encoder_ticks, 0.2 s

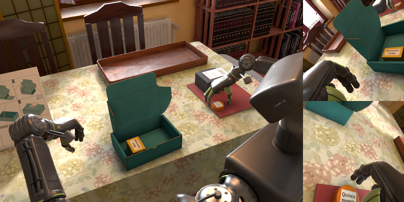R joints 73 76 -69 103 102 -61 -26, 462 -325 797, 0 -1 -100, 66 75 -1, 75, tips 15 2 124, 24 92 126, 7 92 126, -10 40 66, -21 39 59. L joints 81 63 -54 78 111 -81 -41, 525 340 928, 9 -15 -99, -54 83 -17, 28, tips 15 -26 124, 24 -69 125, 6 -68 125, -10 -40 66, -21 -39 59. Torso joints 233. Base. Camera -143 529 1544, 64 -50 -58, -63 -77 -5
2874,2912,1263,3220,3205,1352,1756,75,15,2,124,24,92,126,7,92,126,-10,40,66,-21,39,59,2971,2763,1429,2931,3316,1125,1586,28,15,-26,124,24,-69,125,6,-68,125,-10,-40,66,-21,-39,59,233,0,0,2048

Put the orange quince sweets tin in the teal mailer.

2849,2914,1255,3221,3196,1384,1745,75,15,2,124,24,92,126,6,93,126,-10,40,66,-21,39,59,2971,2763,1429,2931,3316,1125,1586,28,15,-26,124,24,-68,125,6,-68,125,-10,-40,66,-21,-40,59,233,0,0,2048
